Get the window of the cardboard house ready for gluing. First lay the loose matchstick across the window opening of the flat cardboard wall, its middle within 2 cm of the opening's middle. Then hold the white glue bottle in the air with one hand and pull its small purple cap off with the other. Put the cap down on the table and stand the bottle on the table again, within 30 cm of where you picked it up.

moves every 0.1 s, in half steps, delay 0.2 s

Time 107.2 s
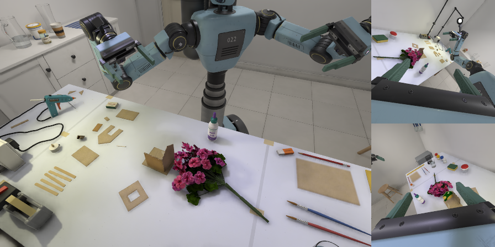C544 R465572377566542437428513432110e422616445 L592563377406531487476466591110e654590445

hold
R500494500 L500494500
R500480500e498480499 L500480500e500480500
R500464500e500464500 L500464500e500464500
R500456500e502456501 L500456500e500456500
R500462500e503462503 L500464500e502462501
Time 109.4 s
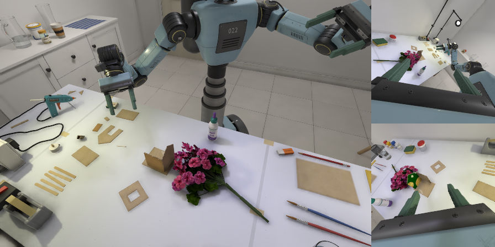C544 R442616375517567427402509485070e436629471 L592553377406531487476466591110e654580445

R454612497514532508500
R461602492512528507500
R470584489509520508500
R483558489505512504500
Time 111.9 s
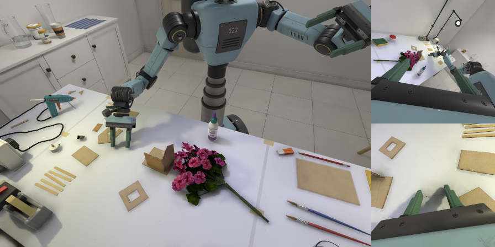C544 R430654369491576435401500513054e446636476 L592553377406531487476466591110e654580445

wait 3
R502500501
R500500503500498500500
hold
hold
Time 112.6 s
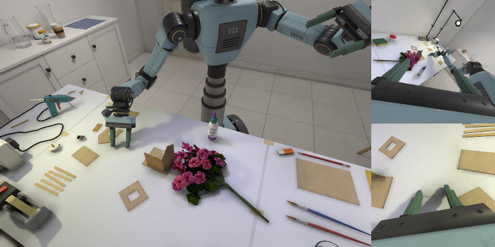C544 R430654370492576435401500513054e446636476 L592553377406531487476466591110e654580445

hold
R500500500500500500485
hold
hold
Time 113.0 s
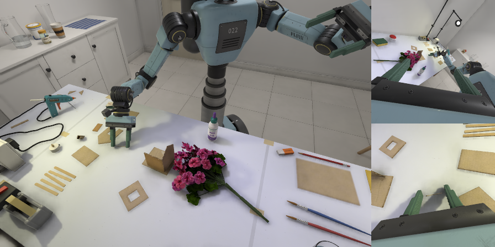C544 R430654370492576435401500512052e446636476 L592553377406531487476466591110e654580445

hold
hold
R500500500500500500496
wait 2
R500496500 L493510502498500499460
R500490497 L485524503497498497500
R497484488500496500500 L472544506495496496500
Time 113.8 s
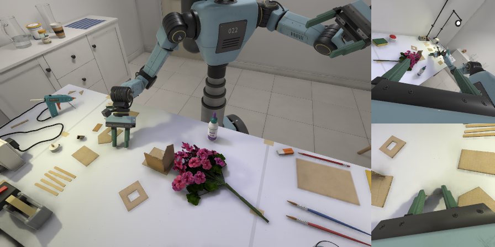C544 R430654370492576435401500512041e446636476 L592554378406531487476466591106e654581445

R494482475500490500500 L461562510494494495500
R491484457500484500500 L450580511493492492500
R489488440500478500500 L443590513492492491500
R489494427500472500500 L440594514489492491500
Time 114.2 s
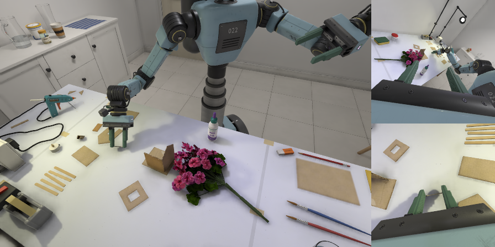C544 R429650365496576435400500506041e442633471 L584567380408534481471472591070e656590448

R494498421498468499500 L440594514489492491500
R504500418498466499500 L440594514491490492500
R514500419500466500500 L442594515492490491500
R525498420500464500500e493468415 L442596515492492491500
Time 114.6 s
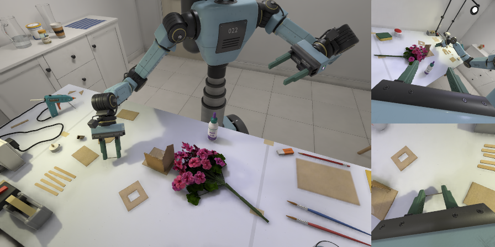C544 R428650346513576436402500480041e434626455 L569590383412538471462482591070e655601453

R536498423498464499500e505472414 L443594513489492491500
R545500428498464499500e513472416 L440594514489492491500
R551498433497464500500e521472417 L440592514492492491500
R560498441500466500500e528476423 L440592511492492491500
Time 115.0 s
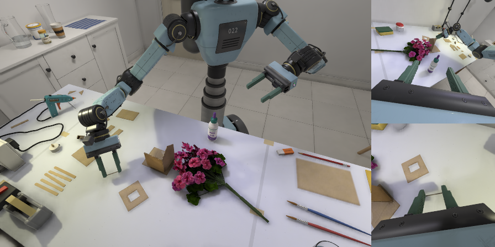C544 R434650332528576441409500458041e435619437 L558607386416541464457490590070e652611457

R568500447500468500500 L443592508491492492500
R568500457500472500500 L446580503492494494500
R559498465498476499500 L454566497497494495500
R542498477498484499500 L467548494498496496500
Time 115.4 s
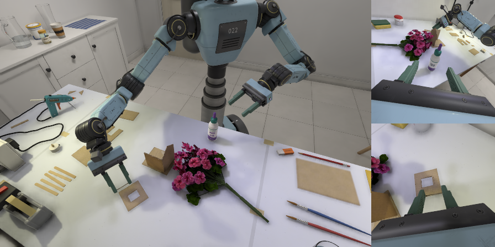C544 R448650320541576449422500438041e441614421 L545626387421543457452498588070e644621459

R527500486500490500500 L478528492
L488512496
R503500497500498500500
hold
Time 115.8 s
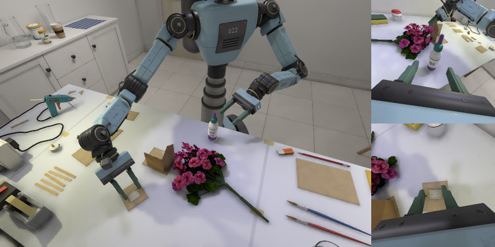C544 R454649316545576453428500431041e445613416 L540633386422544455450500587070e638625459

hold
hold
R500504500
R500510500
R498512499
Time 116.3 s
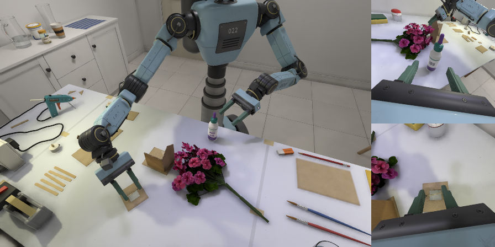C544 R454650316545575453428500431041e445612415 L540633386422544455450500587070e638625459

R498512499500498500500
R500510497
R501508498
R500508500
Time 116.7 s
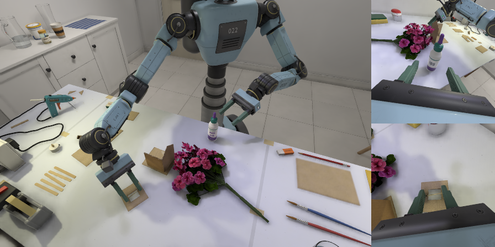C544 R454652316546576453429500430041e446613415 L540633386422544455450500587070e638625459

R500510500
R500510500
R500510500
R500500500
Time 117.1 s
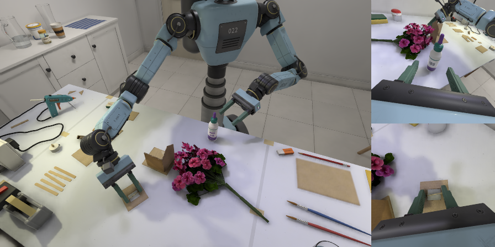C544 R454653316546575453428500430041e447613415 L540633386422544455450500587070e638625459

hold
hold
hold
hold
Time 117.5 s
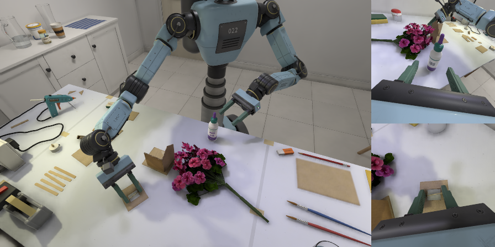C544 R454653316546576453429500430041e447613414 L540633386422544455450500587070e638625459

hold
R502498501
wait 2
R500498500
R500500500
R500502500
hold
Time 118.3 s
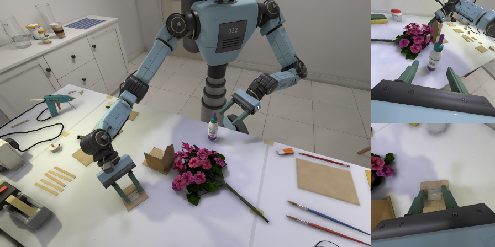C544 R454653316546576453429500430041e446613415 L540633386422544455450500587070e638625459

hold
hold
R502500501500500500510 L493504497500500500490
R502500501500500500509 L482510493
L468518489
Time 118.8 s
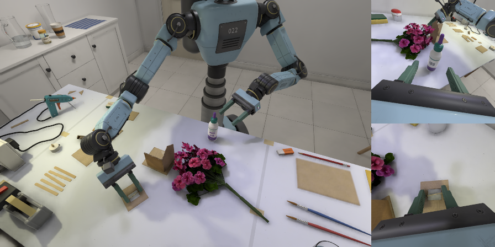C544 R454653316546576453429500430045e446613415 L539633386422544455450500587068e638625459

R498500499 L458526482
R497492500 L454528481
R497482503 L455526479
R496468505 L461522479
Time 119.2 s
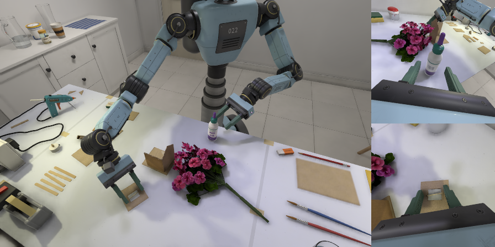C544 R454653316546576453429500430050e446613415 L531638383422544456450500587060e630626456

R493462505 L465520480
R495466503 L474514484
R497476503 L485510490
R499486502 L494506495
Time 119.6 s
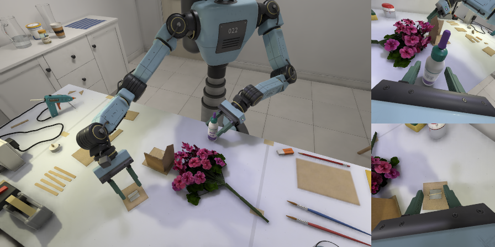C544 R453646317546576453428500430050e443611416 L523642378422544455450500587060e622627453

hold
hold
hold
L500500500500500500473
hold
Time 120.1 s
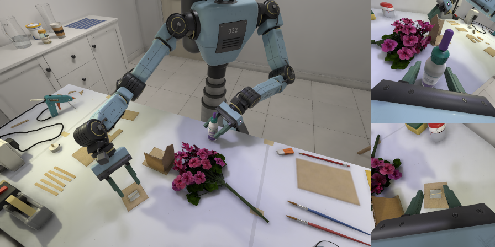C544 R453644317546575453428500430050e443611416 L523643378422544455450500587060e621627452

hold
hold
hold
hold
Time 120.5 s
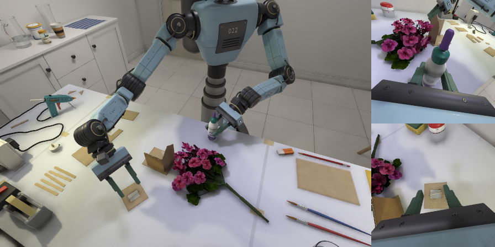C544 R453644317546575453429500430050e443611416 L523643378422544455450500587037e621627452

L500498500500500500494
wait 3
L500500500
hold
hold
R508492506500500500480 L500492500
R516480513 L504480498
R528460523500502500500 L517466491
R542444534e482512529 L534456483
